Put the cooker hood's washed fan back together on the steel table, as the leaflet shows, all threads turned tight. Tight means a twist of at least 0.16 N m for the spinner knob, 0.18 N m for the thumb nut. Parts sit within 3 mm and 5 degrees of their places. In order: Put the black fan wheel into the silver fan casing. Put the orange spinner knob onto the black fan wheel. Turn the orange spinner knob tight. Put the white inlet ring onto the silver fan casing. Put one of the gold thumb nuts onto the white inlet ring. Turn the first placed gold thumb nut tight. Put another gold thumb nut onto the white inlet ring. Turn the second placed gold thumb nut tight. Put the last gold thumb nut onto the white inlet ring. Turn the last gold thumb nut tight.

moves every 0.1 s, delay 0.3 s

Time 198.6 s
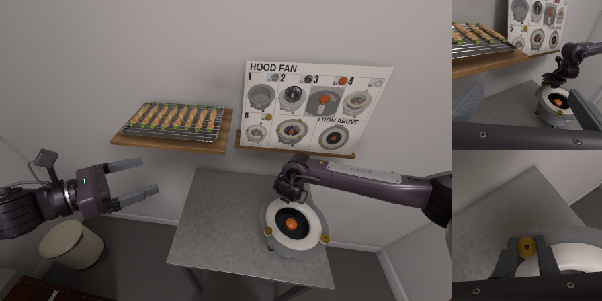C544 R567656349537582544576500435023e603569290 L454582315580522556560486421110e400611216 E500544

R500501496500529500500e453480520
R500500496500530500500e458487514
R500500496500530500500e461494510
R500500496500527500500e464498508
R499500497500517500500e475499504
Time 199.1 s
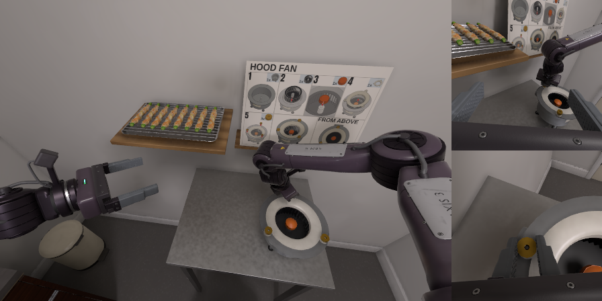C544 R568656349555582517529500404023e580558304 L454582315580522556560486421110e400611216 E500544

hold
hold
hold
R499500498500500501511
hold
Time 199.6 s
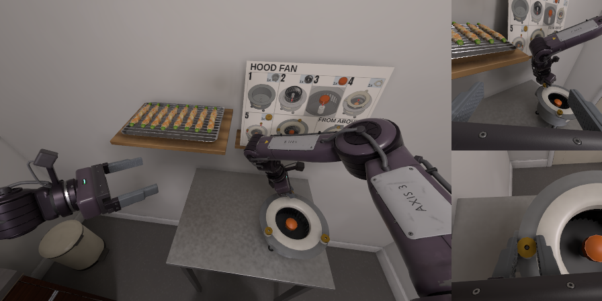C544 R568656348558582496492500400023e566555307 L454582315580522556560486421110e400611216 E500544

hold
hold
hold
R501500498500500500500
R501500499500498500500
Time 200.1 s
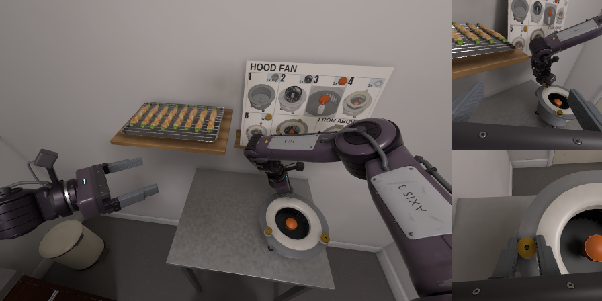C544 R568656348557582496492500400030e566555307 L454582315580522556560486421110e400611216 E500544

R502499500500488500500
R502499500500477500500
R501499500500471500500
R501499500500470500500
R501500500500471500500
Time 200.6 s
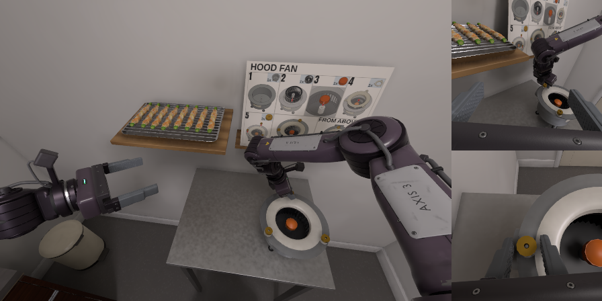C544 R568656348558582503505500400034e568554307 L454582315580522556560486421110e400611216 E500544

R500500500500471500500e526493492
R499500500500471501500e537500487
R500500500500471501500e544506482
R501500500500471500500e546510477
R500499500500471500500e547511473 Le497497500
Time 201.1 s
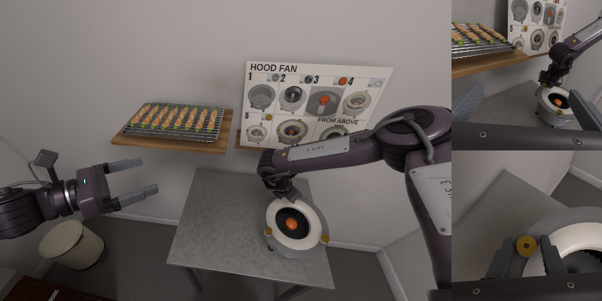C544 R567656349547582533558499418034e579547304 L454583315580522556560486421110e400611216 E500544

R499499500501471501500e548510468
R499499500501470501500e545508463
R499500499500470500500e540511461
R499499500500470500500e533512460
R499500500500470501500e527512462
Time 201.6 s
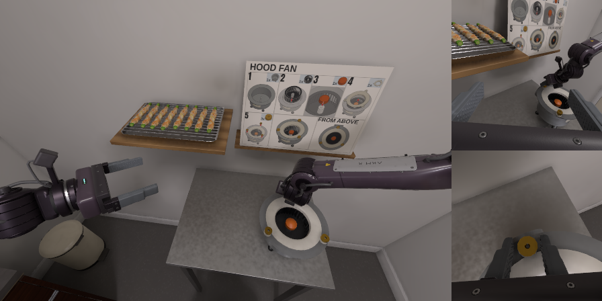C544 R566656349526582551590500456034e604551291 L454582315580522556560486421110e399611216 E500544

R498500500501470501500
R498500499501470501500e514505475
R498499499500470501500
R498500498500470500500
R498499499500470500500
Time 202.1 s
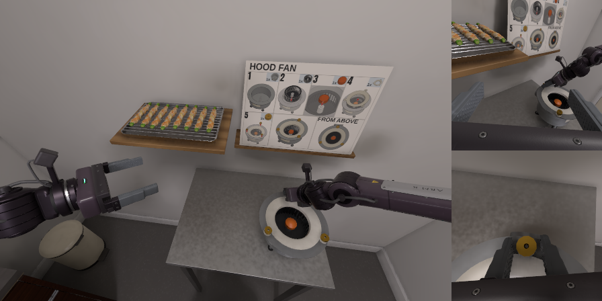C544 R565656350491582557599500516034e621556272 L454582315580522556560486421110e399611216 E500544

R498499499500471500500
R499500498500471500500
R499500497500471500500
R499499497500471500500e493501512
R499499498499471500500
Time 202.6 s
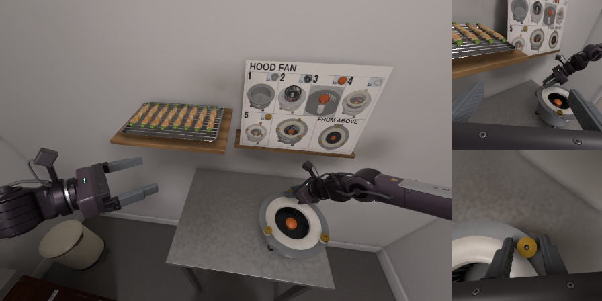C544 R565656350465582545579499562034e624556266 L454582315580522556560486421110e399611217 E500544

R498500497499470500500
R498499498500470500500
R499498498500473500466
R500498498500484500500
hold
